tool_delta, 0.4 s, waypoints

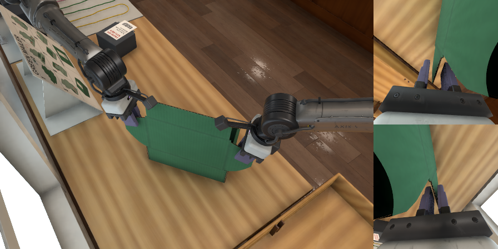R -134 657 506, 25 97 -8, -33 1 -94, 12. L 160 657 404, -24 97 9, 32 -1 95, 27. Base. Camera 858, 2 80 60, 100 -2 0

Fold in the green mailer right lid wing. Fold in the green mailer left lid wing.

R500500500500500500489 L500500500500500500473 B500500500
